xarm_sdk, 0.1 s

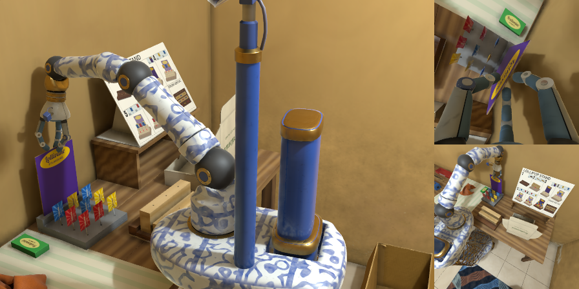R 641 -133 266, 5 22 -97, 97 -24 0, 26, tips 0 -21 146, 18 10 146, -18 10 147. Base. Camera -335 1268 1038, 27 -86 -43, -96 -29 0
arm.set_servo_cartesian([640.7, -132.7, 265.8, -179.9, -13.1, 76.3])
arm.set_gripper_position(155)
arm.move_thumb(0.0, -21.1, 146.4)
arm.move_index(18.1, 10.4, 146.3)
arm.move_middle(-18.2, 10.5, 146.7)
base.move(0.0, 0.0, 0.0)

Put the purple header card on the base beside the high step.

arm.set_servo_cartesian([641.1, -132.7, 247.7, -180.1, -13.2, 76.3])
arm.move_thumb(0.0, -20.8, 146.4)
arm.move_index(18.4, 10.8, 147.1)
arm.move_middle(-18.4, 10.3, 146.0)
base.move(-0.1, 0.0, 0.0)
